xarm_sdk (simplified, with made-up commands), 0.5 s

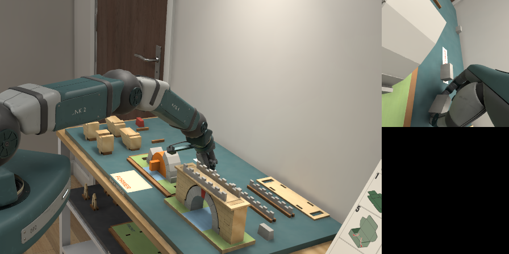R 373 724 36, 35 1 -94, -4 100 0, 23, tips 15 19 125, 15 71 126, 7 43 74. Base. Camera 506 -751 732, -13 93 -35, 98 17 7
arm.set_servo_cartesian([373.4, 724.4, 36.3, 179.9, 20.8, -178.0])
arm.set_gripper_position(207)
arm.move_thumb(15.1, 18.9, 124.7)
arm.move_index(15.2, 71.3, 125.6)
arm.move_middle(6.7, 43.3, 73.6)
base.move(0.0, 0.0, 0.0)

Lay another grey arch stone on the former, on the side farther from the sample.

arm.set_servo_cartesian([371.1, 724.9, 57.6, 178.3, 19.3, -180.5])
arm.set_gripper_position(69)
arm.move_thumb(15.1, 24.0, 123.6)
arm.move_index(15.2, 66.5, 124.5)
arm.move_middle(6.7, 43.3, 68.3)
